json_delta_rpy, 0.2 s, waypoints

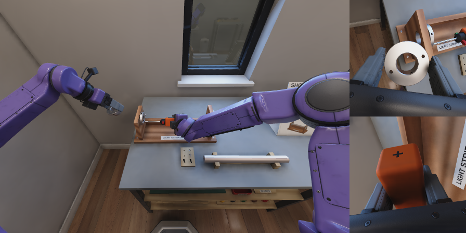R 586 -3 116, 76 26 -59, -62 0 -79, 46. L 555 267 244, 40 -32 -86, -40 -90 15, 71. Base. Head 0 45. Camera 132 -2 606, 71 0 -71, 0 -100 0

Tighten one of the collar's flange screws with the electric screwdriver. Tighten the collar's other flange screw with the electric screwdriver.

{"right": {"position": {"x": -1.6, "y": 4.7, "z": 0.7}, "rotation": {"roll": 0.4, "pitch": 0.4, "yaw": 0.6}, "grip": 0.39}, "left": {"position": {"x": -0.5, "y": 1.3, "z": -0.5}, "rotation": {"roll": -0.6, "pitch": 0.4, "yaw": 0.5}, "grip": 0.65}, "base": {"forward": -0.2, "left": 0.0, "turn_left": 0.0}}
